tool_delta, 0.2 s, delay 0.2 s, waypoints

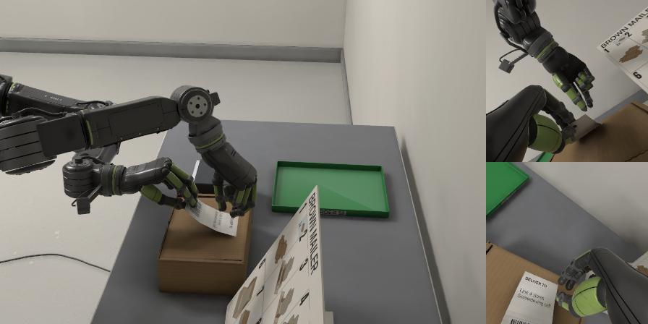R -21 737 1234, -18 98 4, 96 19 -21, 8, tips 15 35 124, 23 58 126, 6 58 125, -10 40 66, -22 39 60. L -98 745 1267, 80 60 -6, -59 80 5, 0, tips 15 -39 124, 23 -50 125, 6 -50 125, -10 -42 56, -22 -42 51. Base. Camera 1723, 0 46 89, 100 -1 0

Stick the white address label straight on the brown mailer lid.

R533493527489500499499t500500500i500500500m500501500r500500500l501500500 L501516505500500500500t501490496i499505498m499506497r500500500l500501501 B500500500
